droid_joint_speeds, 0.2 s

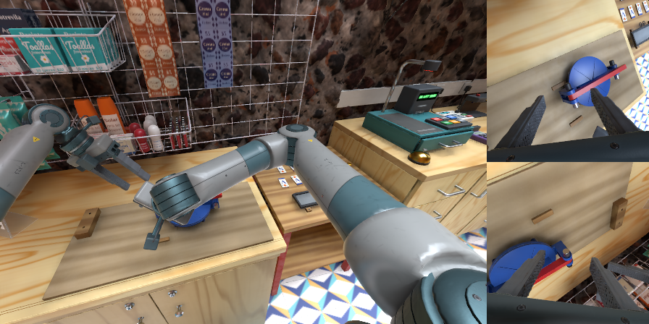R joints 85 24 -90 129 -139 90 -34, 597 2 137, 67 20 -72, 44 67 60, 79. L joints 73 17 -47 71 -97 100 20, 720 45 173, -6 -48 -87, -44 -77 46, 80. Torso joints 695. Base. Camera 136 -41 585, 72 -38 -57, -47 -88 0

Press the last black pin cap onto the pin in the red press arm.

[-0.03, 0.19, 0.63, 0.03, 0.69, 0.08, 0.70, 0.33, -0.02, 0.41, 0.18, 0.84, -0.04, -0.22, -0.22, 0.37, 0.000, 0.000, 0.000, 0.00]
